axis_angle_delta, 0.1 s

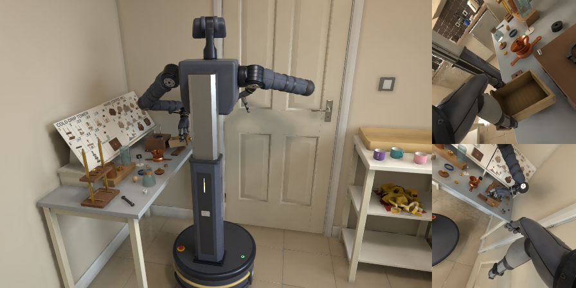R 360 -111 1047, 0 0 -100, 18 98 0, 96, tips 15 -12 123, 21 106 124, 4 106 125, -13 107 122, -28 104 102. L 338 276 848, -1 -10 -100, 100 9 -2, 80, tips 15 1 125, 24 -96 127, 5 -91 126, -10 -43 56, -22 -42 51. Base. Camera -1487 -365 1541, 91 20 -36, 21 -98 -3

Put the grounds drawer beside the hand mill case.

right position: -0.1 0.0 0.0; index: 0.0 0.0 0.0
left position: -0.1 0.0 -1.3; rotation: -0.15 -0.64 -0.75 0.6; gripper: 6.5; thumb: 0.2 -3.6 -0.1; index: -0.1 1.0 0.1; middle: 0.0 2.0 -0.3; ring: 0.0 0.1 0.0; little: 0.0 0.0 0.0
base: 0.0 0.0 0.0
